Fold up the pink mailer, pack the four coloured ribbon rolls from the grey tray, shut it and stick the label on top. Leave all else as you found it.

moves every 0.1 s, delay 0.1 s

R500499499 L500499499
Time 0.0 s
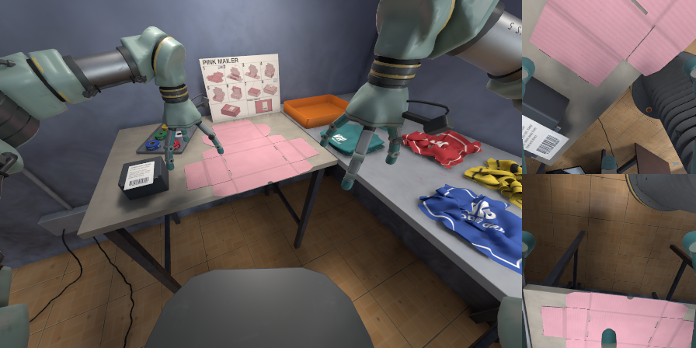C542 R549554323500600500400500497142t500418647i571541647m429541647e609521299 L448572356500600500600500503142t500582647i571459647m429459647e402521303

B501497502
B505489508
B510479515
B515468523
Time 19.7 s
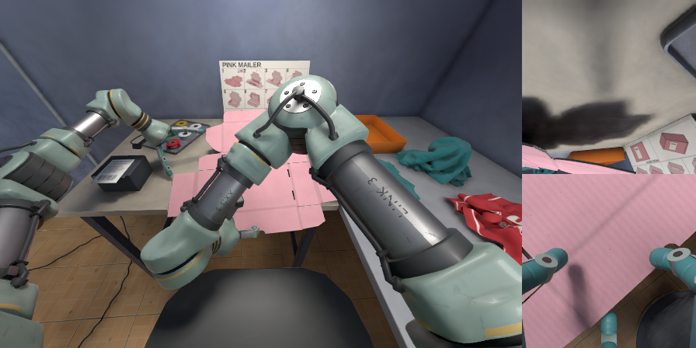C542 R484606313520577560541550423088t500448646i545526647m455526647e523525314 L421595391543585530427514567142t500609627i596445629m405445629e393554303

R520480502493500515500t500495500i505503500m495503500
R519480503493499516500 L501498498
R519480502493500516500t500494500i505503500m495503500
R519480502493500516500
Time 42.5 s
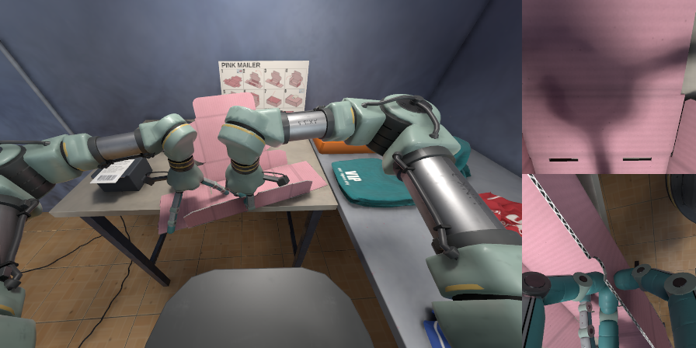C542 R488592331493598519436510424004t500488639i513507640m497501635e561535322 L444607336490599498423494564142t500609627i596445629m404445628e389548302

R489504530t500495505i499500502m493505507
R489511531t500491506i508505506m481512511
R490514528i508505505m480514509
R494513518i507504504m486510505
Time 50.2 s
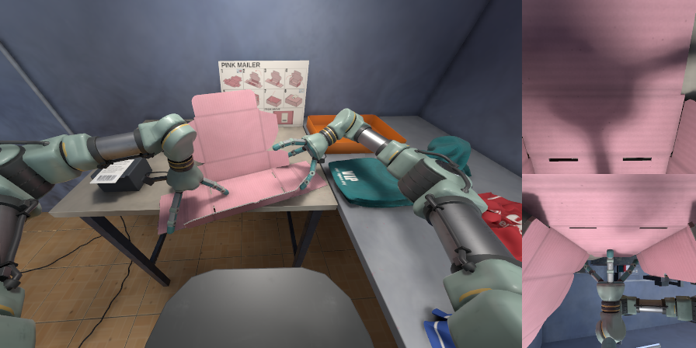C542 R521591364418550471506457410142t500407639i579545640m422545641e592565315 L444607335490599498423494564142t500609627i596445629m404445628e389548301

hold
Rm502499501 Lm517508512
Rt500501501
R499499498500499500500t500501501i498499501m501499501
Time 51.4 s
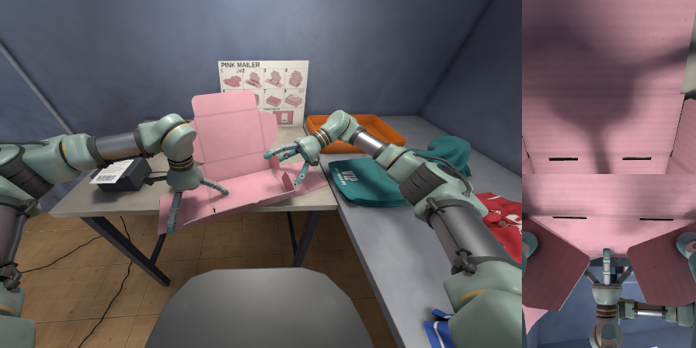C542 R512591359419551471507459409137t500420647i567538648m437536650e593567314 L444606335490599498423494563142t500609627i596445629m405445628e389548301

R470500488t500508502i492497503m503498501 Lm517508512
R470501489t500505501i495498501m502499500
R472500490t500498499i502502499m497502499
R487500495499500500500t500494498i507505497m492505497
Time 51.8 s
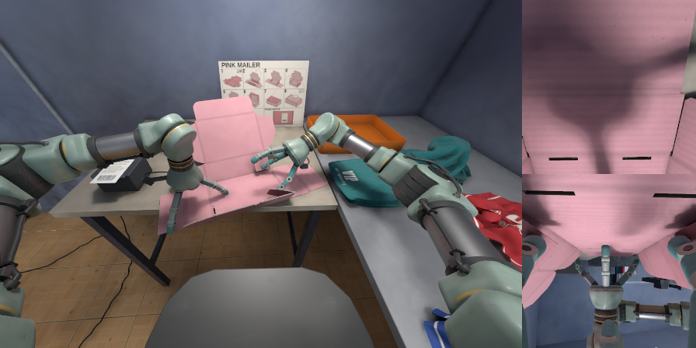C542 R501592355419550471507459409127t500426649i561534650m439535650e590569315 L444606335490599498423494564142t500609627i596445629m405445629e389548301

R512499504500500498500t500493498i509506497m491505497
R532499511501500496500t500496498i507505497m495503497
R540499515502500495500t500497498i505503497
R537499513503500492500t500495498i506504497m497502499 Lm516508512
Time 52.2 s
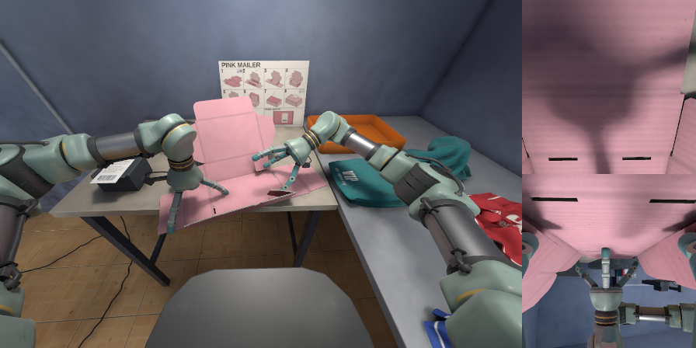C542 R508592357420553471506459409142t500421647i568539647m432540647e591568315 L444606335490599498423494564142t500609627i596445629m405445628e389548301

R531498511504500489500
R524497508505500485500t500495498i504503498m495503498
R519497506506500481500i502501499
R515497504507500479500t500495498i504502498m495503497
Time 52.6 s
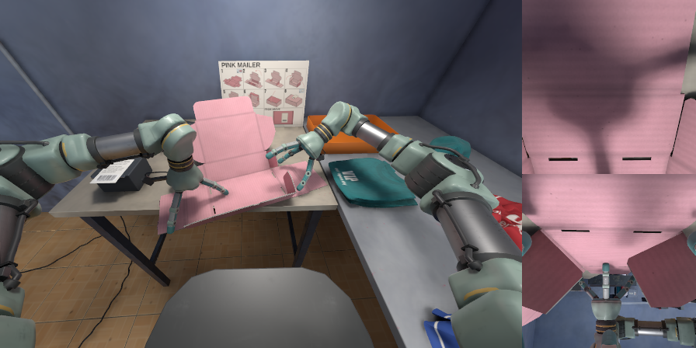C542 R519592361429566474500464407142t500415645i574543645m427542646e594561315 L444607335490599498423494564142t500609627i596445629m404444628e389548301

R514497504507500478500t500496498m496502497
R513498504507500479500t500496497i504502497m495503496
R513498504508500479500t500496497i504502497m496502497 Lm517509513
R512499503508500478500t500496497i504502497m496502497
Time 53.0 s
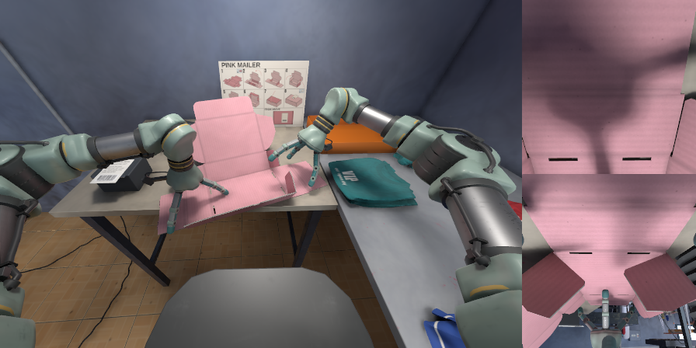C542 R525592363449584481491473404142t500410642i578545642m422545642e593550315 L444607335490599498423494564142t500609627i596445629m404444628e389548301

R509499502508500478500t500494496i505503496m495503496
R505501501507500478500t500495496i505503496m495503496
R501503500507500479500t500494495i506504495m494503495
R498504499508500479500t500495496i505503496m495503496
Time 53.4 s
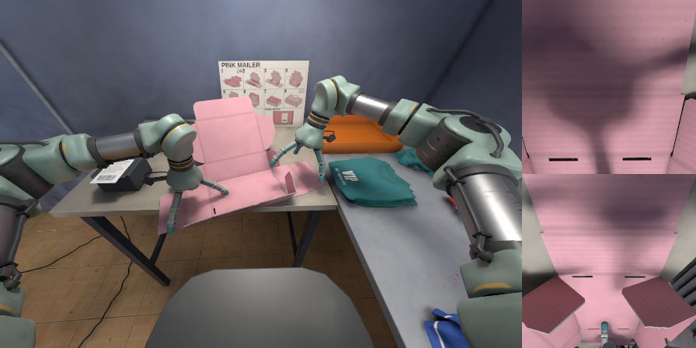C542 R529593365478597492485488402142t500403636i584549637m416549637e588540317 L444607335490599498423494564142t500609627i596445629m404445628e389548301

R496505498508500479500t500493495i506504495m494504495
R495506498508500479500t500494495i506504495m494504495
R495507498507500480500t500493495i507504495m493504495 Lm518509513
R496510499506500483500t500494495i506503495m493504495
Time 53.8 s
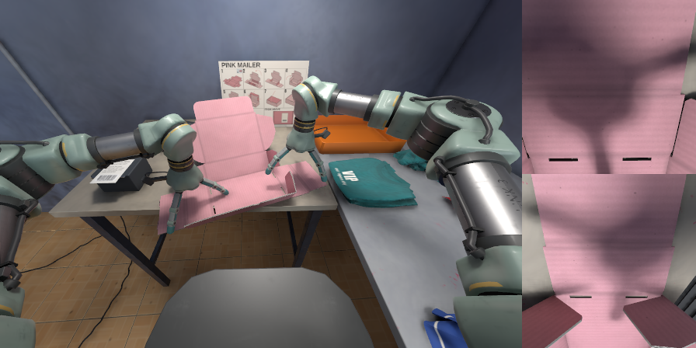C542 R529595365504600502484503401142t500395630i592553631m410552632e580534318 L444607335490599498423494564142t500609627i596445629m404445628e389548301

R497514499505500487500i504502497
R499518499503500491500
R501520499502500495500 Lm518510513
R504520500
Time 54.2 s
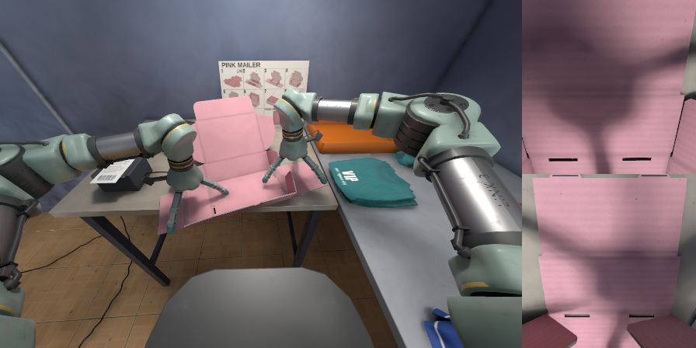C542 R529601365518598507485510402142t500391627i595555629m404556628e575534320 L444607335490599498423494564142t500609627i596445629m404445628e389548301

R506517501
R508514503 L497503496
R509515503m502498502 L497490496
R508515502 L496479497496500507500m518509513
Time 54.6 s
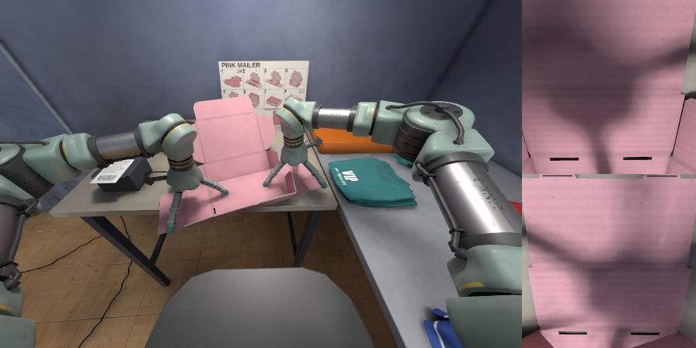C542 R530605365516599507485509402142t500391627i596555628m401558625e577537320 L444606335489599497423494564142t500609627i596445629m405446629e389548302

R506513501m505496505 L497473499498501502500
Rm507494507 L497475500499502495500m504501503
Rm508493508 L497481501500503489500m489494492
Rm509493509 L496487502501504484500m485492489
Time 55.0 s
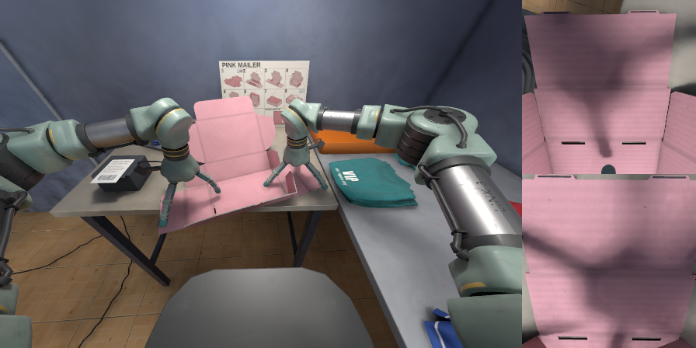C542 R531607366512599505485507401142t500391627i596555628m400559624e579539320 L443597335491599495424496565142t500609627i596445629m420453640e390542301

Rm510492509 L496492502502504482500m487494490
Rm510492509 L496493503502504480500
Rm511491510 L496494502502504480500
Rm511491509 L496494503503503479500m499499499
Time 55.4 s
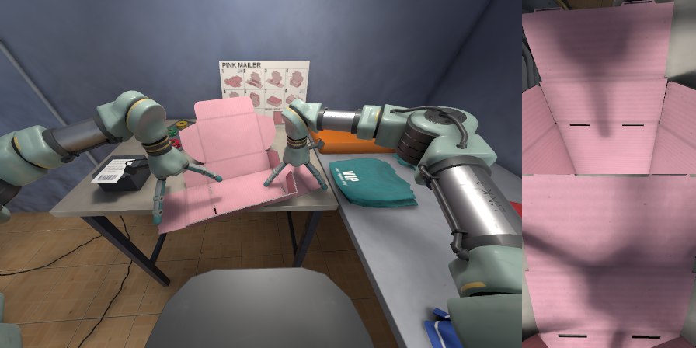C542 R531607366511599505485507401142t500391627i596555628m401557625e580539320 L442594336518598497429515569142t500609627i596445629m405446629e380548292

Rm512491509 L496494502503503480500
Rm512491510 L496494503504503480500
Rm512491509 L497494503504504480500
Rm512491509 L497494503504504479500
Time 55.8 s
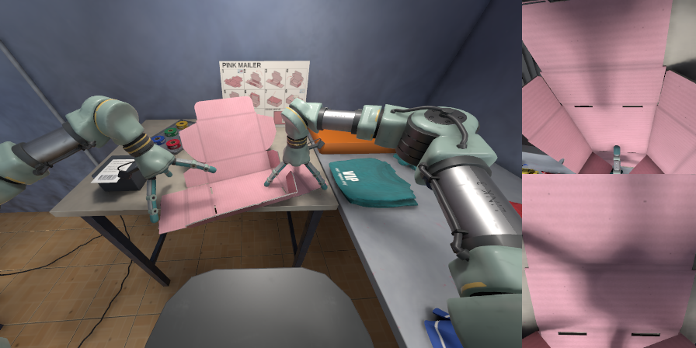C542 R531606366511599505485507401142t500391627i596555628m403556627e580539320 L441592337543591501438528573142t500609627i596445629m404445628e373555284

L497495502504503479500
Rm512491509 L497495502504503479500
L497495502504503480500
L497495503505503480500
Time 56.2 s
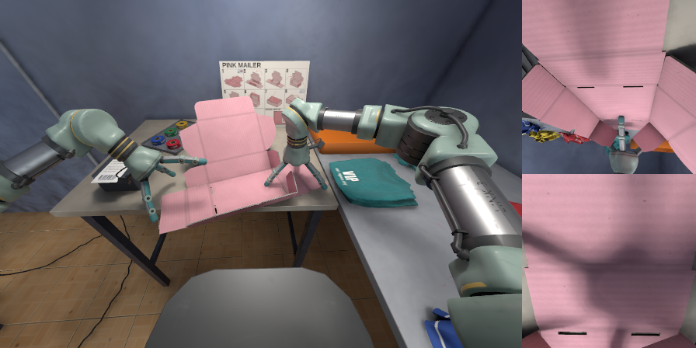C542 R531606366511599505485507401142t500391627i596555628m403556627e580539320 L440590338565576503451539578142t500609627i596445629m404445628e369561277

L497495503505502480500
L497495503505502480500
Rm513491509 L497495503505502480500
L498495503506502480500
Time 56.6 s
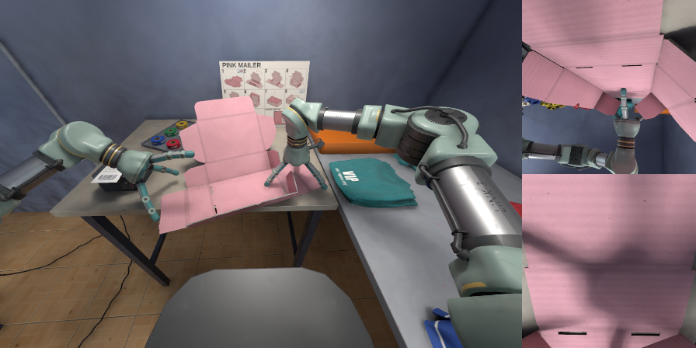C542 R531606366511599505485507401142t500391627i596555628m403556627e580539320 L439588339582556505464545582142t500609627i596445629m404445628e367567272

L498496503506502480500
L498496502505501483500
hold
Rm512491509
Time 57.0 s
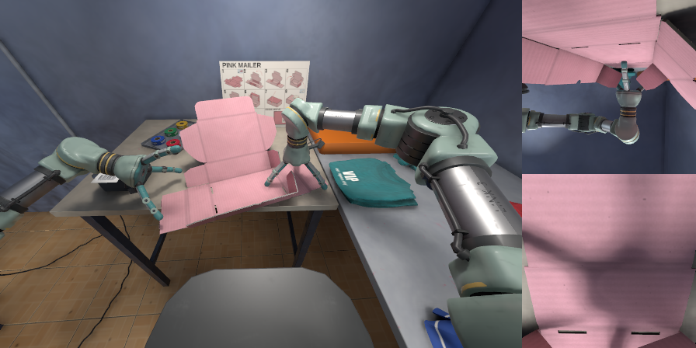C542 R531606366510599505485507401142t500391627i596555628m404555628e581539320 L438586340592538506475546585142t500609627i596445629m404445628e367571269

hold
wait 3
L502500501
hold
Rm513491509
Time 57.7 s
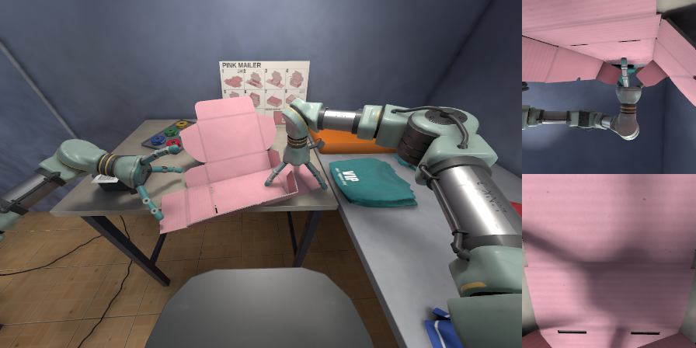C542 R531606366510599505485507401142t500391627i596555628m404555628e581539320 L438586340593537507475546585142t500609627i596445629m404445628e367572269

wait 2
L511508505
L519516507
L526516498
L526507485502499501500
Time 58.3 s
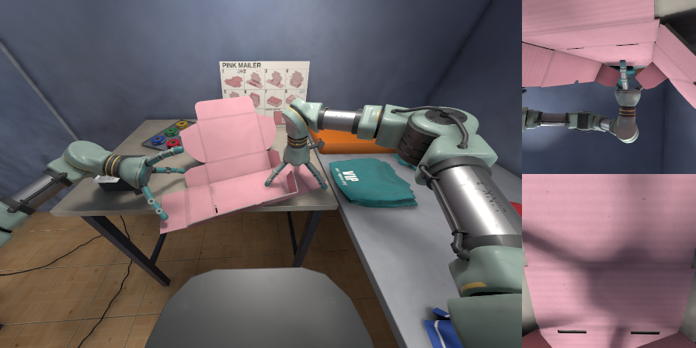C542 R531606366510599505485507401142t500391627i596555628m404555628e581539320 L442590342593537506476546585142t500609627i596445629m404445628e368575271

L526499471503498502500
Rm513491509 L525496463504498502500t500499500i499500501m501501501
L524495459504498502500i499500500m501500500
L524496462504498502500
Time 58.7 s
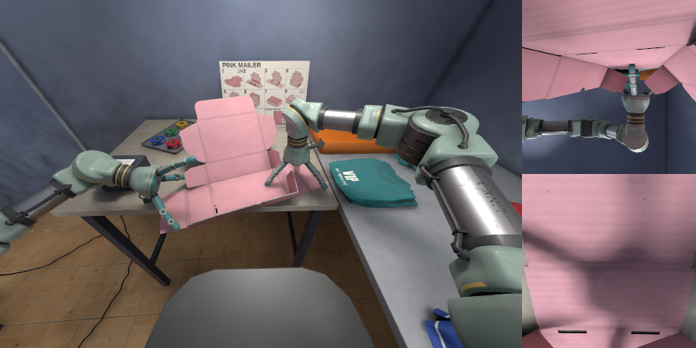C542 R531606366510599505485507401142t500391627i596555628m405555629e581539320 L451591332592539510473542587142t500609627i595445629m405445629e364574263

L522497476503493502500
L520498491501487502500t500498502i500501501m501501501
L515499503500485501500m499500500
L510499508500487500500i496503503m503502502
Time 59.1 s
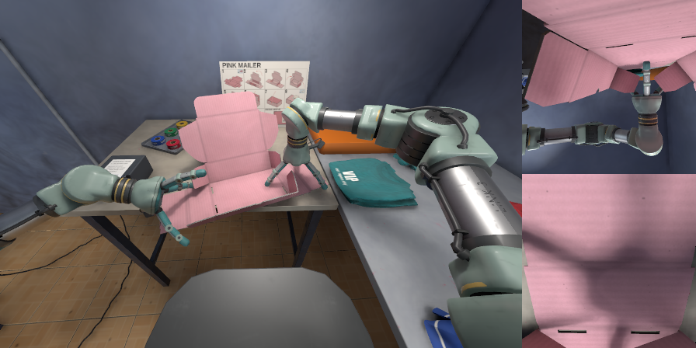C542 R531606366510599505485507401142t500391627i596555628m405555629e581539320 L458590324589541519464538585142t500608627i594446630m407446631e362572259

L504499510499492500500t500495504i494503505m506504505
Rm512492509 L499499510499496500500
L497500509498498500500t500495503i496502503m505503504
L497501509498498501500t500496503i496502503m505502503
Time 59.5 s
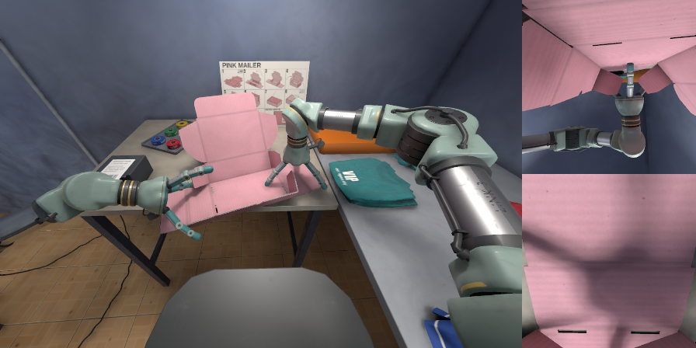C542 R531606366510599505485507401142t500391627i596555628m405555628e580539320 L459590328586541530454539580142t500605630i590448634m412449634e362571259

L497500508
L497500509499499501500t500495503i495503502m505503502
L496500509499499501500t500496503i496503502
L496500509498498501500t500494505i495503503m505503503
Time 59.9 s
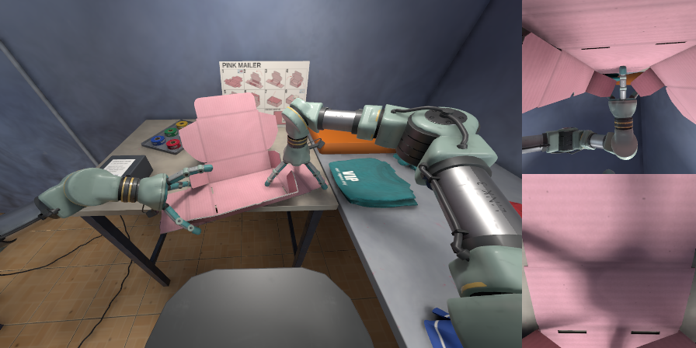C542 R531606366510599505485507401142t500391627i596555628m404555628e580539320 L457591331585542531452540578142t500600634i584451637m418453638e363572260

L496500508i497502502
L497500508498499500500i496502502m503502502
L497500508498499500500t500497502i495503503m503502502
L497500509498498501500t500496502m503502502
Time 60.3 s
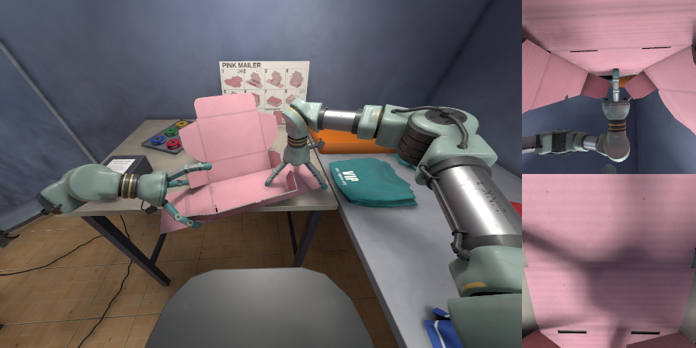C542 R531606366510599505485507401142t500391627i596555628m404555628e580539320 L456591334584543531450542576142t500596638i581453638m422455640e363572261

L498500509t500496502i496502502
L502500509499499502500t500497502i497502502m502501502
L511499510499499503500i497502502m502501501
L520498510499499504500t500498501m502501501
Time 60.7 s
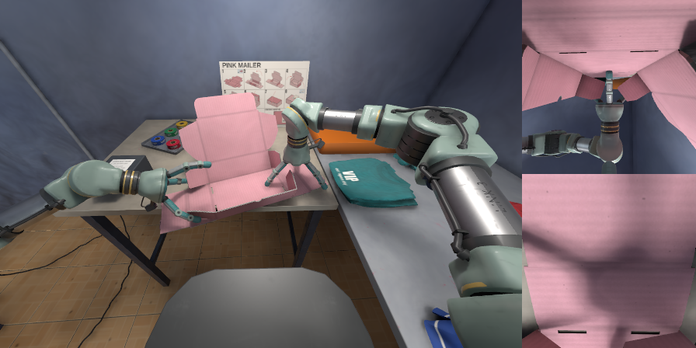C542 R531606366510599505485507401142t500391627i596555628m404555628e581539320 L455592338583546532448543574142t500591640i578455641m425457642e364572264

L528498510500500504500t500497502i496502503m503501502
L531499511500500503500t500493504i491505506m506503504
Rm513492510 L533499512i489505506
L535500512499500500500t500493504m505503503
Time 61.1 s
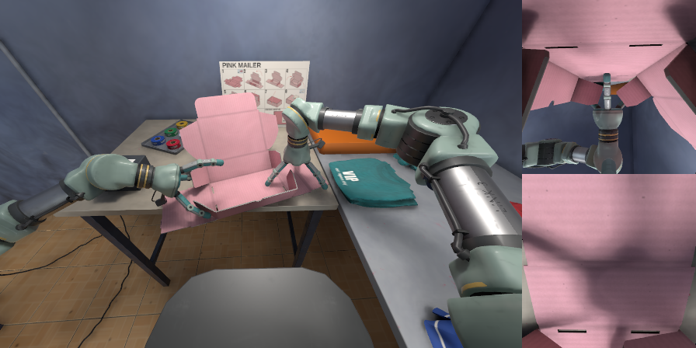C542 R532606366510599505485507401142t500391627i596555628m405555629e581539320 L463591342581550532446541573142t500589642i577456642m429459645e369573274

Rm511493508 L538501512t500493504i491504504m504503502
Rm509494507 L536501511t500490505i489504505m505503502
Rm508495506 L512502503499500500500t500488505i488505505m508505503
Rm507495506 L481501492499500502500t500490504i489505505m509505504
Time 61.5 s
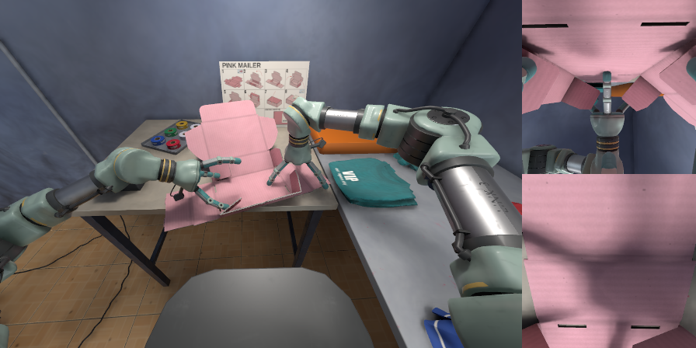C542 R532606366510599505484507401142t500391627i596555628m408553631e581539320 L474591345581550531446541573142t500582646i569461647m434462648e375575282

L459498483499500502500t500491503i490505504m508505503
Rm507495506 L454496479499500502500i494504502m506504502
Rm506495506 L454493476t500500499i501500500m500500499
L453490473500500500500t500506498i508495497m492495497
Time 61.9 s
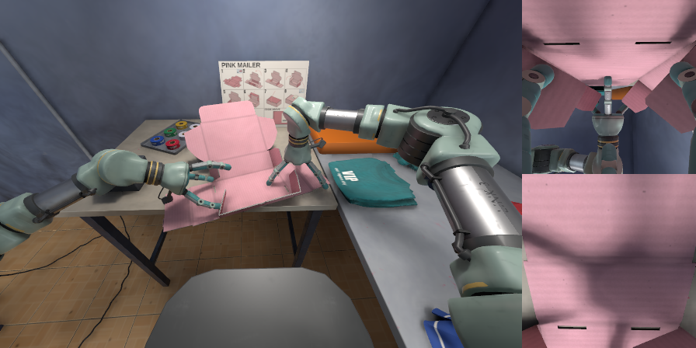C542 R532606366510599505484507401142t500391627i596555628m407554630e581539320 L461591340579553531444541572118t500571650i557467651m444468651e366570269

Rm505496505 L452487469499500498500t500510497i513493496m487492496
L452486466499500497500i511494496m489493496
L452491464496498498500
L453498463494497499500t500503500i503498499m496498499
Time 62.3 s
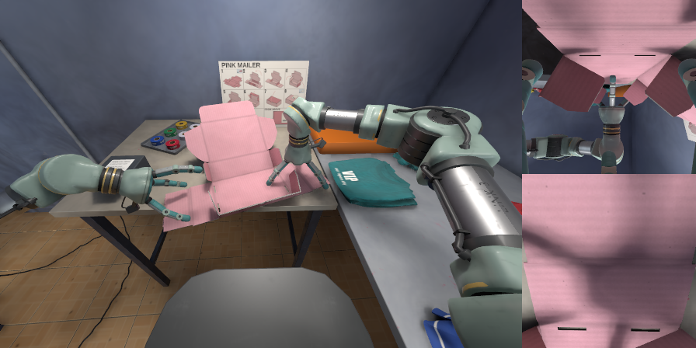C542 R532606366510599505484507401142t500391627i596555628m406554629e581539320 L443587328580551531445543572142t500580647i569461648m432460647e357562248

Rm505496505 L454507462490495501500i502499499
L455514462488494502500t500501499i502499499
Rm505497505 L458521463486493503500
L463527466487493502500t500501499i501499499m499500499
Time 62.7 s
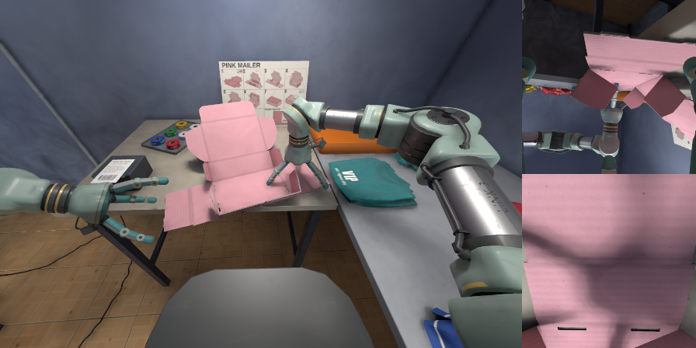C542 R532606367510599506484507402142t500391627i596555628m405554629e581539320 L426590314577556530440551562142t500582647i571459646m429459647e355548230

Rm505497505 L472536472488493502500
Rm505497505 L481545478489494501500t500502499i501499499m499499498
L490554484490495501500m499499499
L496559488492496500500i501499499m498499499
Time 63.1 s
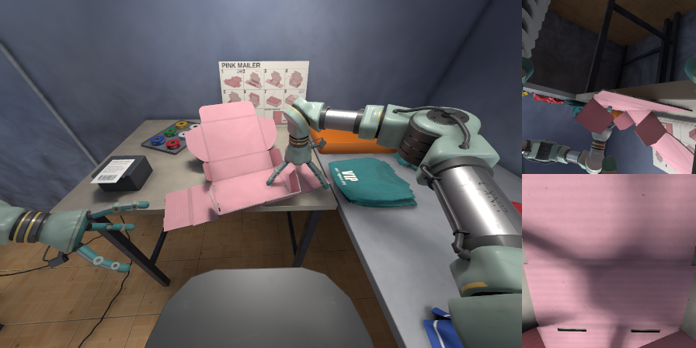C542 R532606367510599506484507402142t500391627i596555628m405555628e580539320 L416605304574562527434558548142t500584646i572458646m428459646e355544225

L500562490493497500500m499499500
L500559491493497500500
L500540494i501500500
L500518497
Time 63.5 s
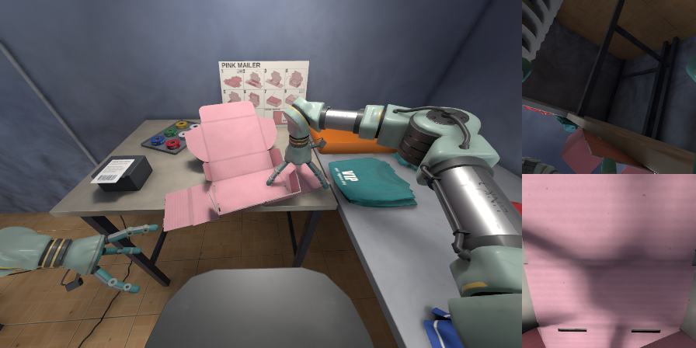C542 R532606367510599506484507402142t500391627i596555628m405556628e581539320 L415627300573563524433563539142t500584645i573458645m427457645e355552230

Rm505496505
L501499499
hold
Rm504496505 L503499501
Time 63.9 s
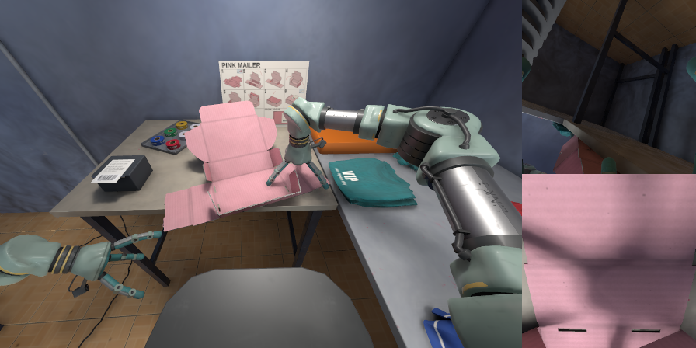C542 R532606367510599506484507402142t500391627i596555628m405555629e581539320 L415629300573564524432563539142t500585645i574458645m427457645e355552230

L514497506
L526493512i499500500
L529485513
L523477511t500498501m501501501
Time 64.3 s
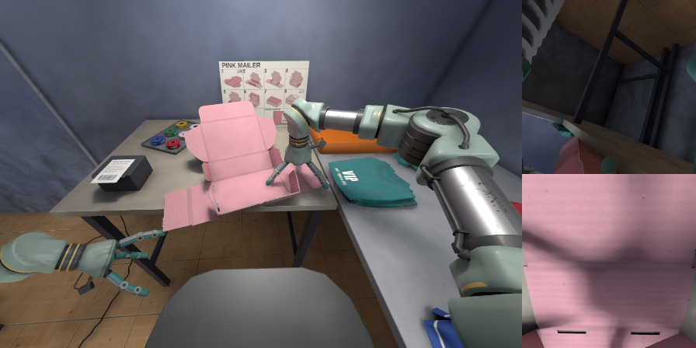C542 R532606367511599506484507402142t500391627i596555628m403556627e581539320 L420629302573564524432563539142t500585645i574458645m427457645e355554232

Rm507495507 L512467506i499501501
L506461504t500496501i498501501m503502501
Rm508495508 L505458507502501501500i498502502
L507459511503502503500t500499501i499500500m503502501
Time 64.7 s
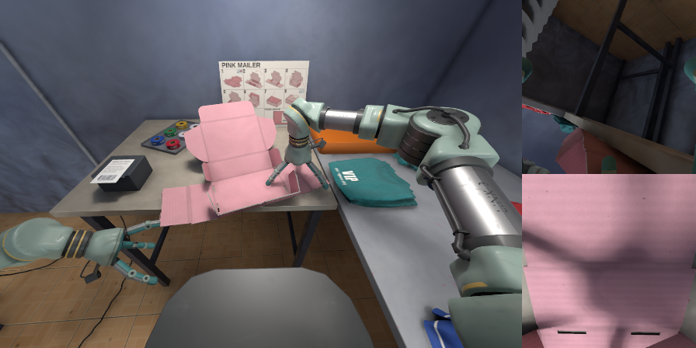C542 R532606367511599506484507402142t500391627i596555628m403556627e580539320 L426616305573564524432562539142t500581646i572458646m430460647e355552232

Rm508495508 L510461516505503504500t500494502i493504503m508505502
L512462518506504504500t500492502i491505503m509505502
Rm509494508 L516465520507504504500t500491502i489507504m510506502
L519467520508505505500t500496500i495503502m504502500
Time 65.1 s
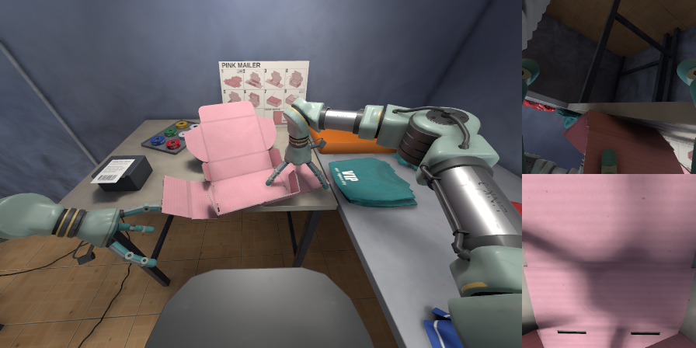C542 R532606367511599506484507402142t500391627i596555628m403556627e580539320 L429602311570566526431556545129t500574648i565463649m440466649e355554236

Rm509494508 L523470521509505505500t500495501i494504502m505503501e504515531
Rm509495508 L525472521509505504500t500498500i498501500m500500499e506515534
L527477519507504503500t500495500i494503500m503502499e509513538
L528483516504503502500t500494500i494504500m504502499e509514536
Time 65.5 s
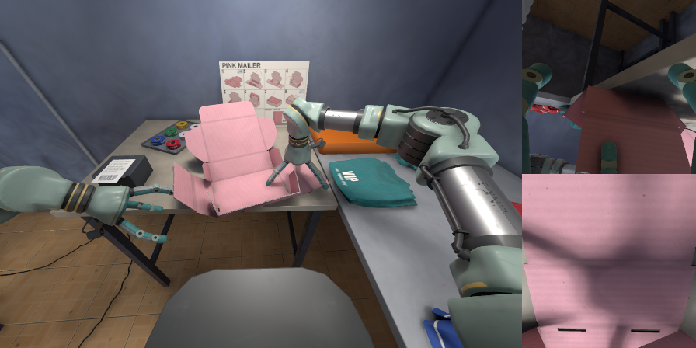C542 R532606367511599506484507402142t500391627i596555628m405555629e581539320 L437592319568567529431547555115t500569649i558466650m447470650e357559247

L529488513t500493499i493504499m504503499e510511535
L529491511t500493499i493504499m504502499
L529493509t500507498i508495497m486492497
L524494507i510494497m482489496
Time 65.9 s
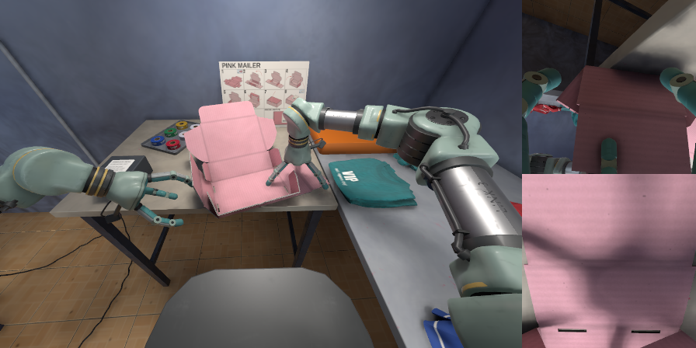C542 R532606366510599505484507402142t500391627i596555628m404555628e580539320 L446588323568568529431544558099t500561648i550471650m453473649e359562257

L501499500m481489496
L475507491500500501500t500504499m487492496
L459512485499500503500
L457514483498500506500t500501500
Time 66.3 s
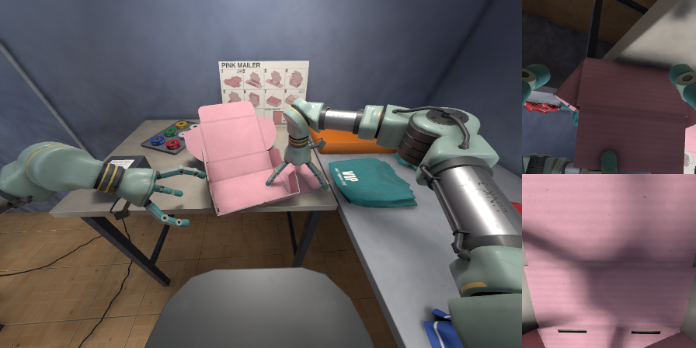C542 R532607366510599505484507402142t500391627i596555628m404556628e580539320 L446588323567568529431544557129t500571647i560465647m433461645e358562254

L461514485497499510500t500499500m500501500
R501508498 L466515487495499513500m502502501
R501494498 L469515488494499516500m504502502
R501479498t500501500m509494508 L472514489494499516500m505503502
